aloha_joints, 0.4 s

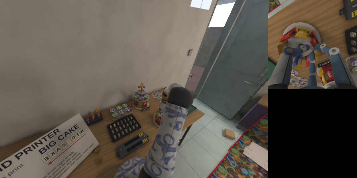R joints 63 36 16 91 -8 58 -79, 370 -381 131, -1 7 -100, 83 56 3, 18, tips 0 -18 146, 15 8 146, -14 8 146. Torso joints 525. Base. Camera 17 106 770, 72 -42 -55, -50 -87 0
[1.098, 0.625, 0.272, 1.581, -0.140, 1.019, -1.386, 0.13, 0.000, -0.018, 0.146, 0.015, 0.008, 0.146, -0.014, 0.008, 0.146, 0.525, 0.000, 0.000, 0.000]

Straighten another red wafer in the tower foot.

[1.101, 0.638, 0.275, 1.585, -0.144, 1.008, -1.406, 0.13, 0.000, -0.017, 0.147, 0.015, 0.008, 0.146, -0.014, 0.008, 0.146, 0.525, 0.000, 0.000, 0.000]
